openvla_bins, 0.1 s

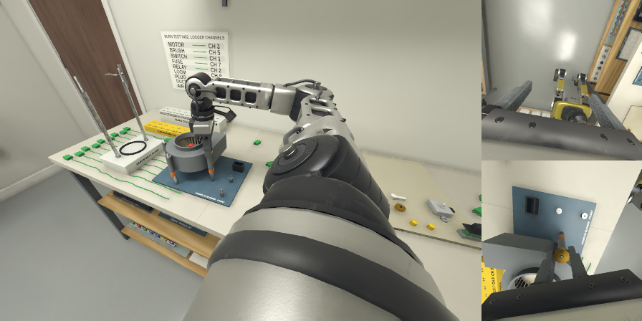R -111 -34 588, 0 79 61, 3 61 -79, 27. L -304 117 -75, 0 79 62, 40 -56 72, 110. Base. Head -66 38. Camera 489, 0 -79 -61

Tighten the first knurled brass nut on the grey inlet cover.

128 128 128 128 128 128 0 128 128 128 128 128 128 255 128 128 128 128 128
